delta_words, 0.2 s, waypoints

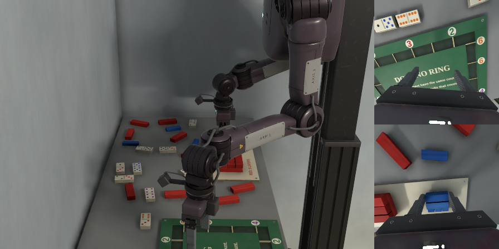R 129 779 1608, -1 100 0, 2 0 100, 59. L 30 737 970, 0 100 0, 36 0 93, 90. Base. Camera 813, 0 41 91, 100 0 0

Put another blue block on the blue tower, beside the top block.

R right 1 down 1 tipaway 0 open 13 L right 0 B500500500
